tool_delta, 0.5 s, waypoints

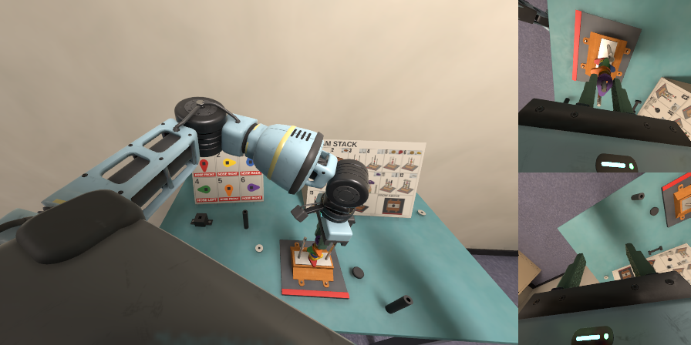R 503 278 135, 0 100 0, -95 0 30, 70. L 165 435 236, -1 100 0, 5 0 100, 26. Base. Camera 597, 0 65 76, 100 0 0

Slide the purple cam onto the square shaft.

R501500500500500500500 L500500506500500500495 B500500500
